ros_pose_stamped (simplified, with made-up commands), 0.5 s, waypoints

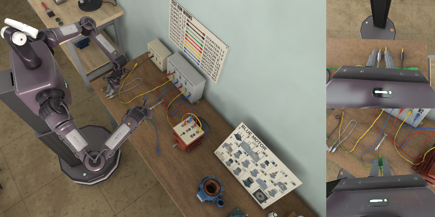R 511 -215 204, 35 44 -83, 78 -62 0, 11. L 340 98 66, -51 -9 -86, -18 98 0, 23. Base. Camera 332 -917 1520, 18 45 -87, 92 -38 0
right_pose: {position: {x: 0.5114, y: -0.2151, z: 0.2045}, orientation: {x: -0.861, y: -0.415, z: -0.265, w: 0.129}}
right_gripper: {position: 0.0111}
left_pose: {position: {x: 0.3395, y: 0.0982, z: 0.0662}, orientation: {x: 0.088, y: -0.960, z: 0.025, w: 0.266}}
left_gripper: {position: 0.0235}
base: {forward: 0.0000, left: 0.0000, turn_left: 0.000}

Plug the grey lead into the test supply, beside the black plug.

right_pose: {position: {x: 0.5114, y: -0.2150, z: 0.2046}, orientation: {x: -0.861, y: -0.415, z: -0.265, w: 0.129}}
right_gripper: {position: 0.0005}
left_pose: {position: {x: 0.3449, y: 0.0931, z: 0.0158}, orientation: {x: 0.088, y: -0.960, z: 0.025, w: 0.266}}
base: {forward: 0.0001, left: 0.0000, turn_left: 0.000}
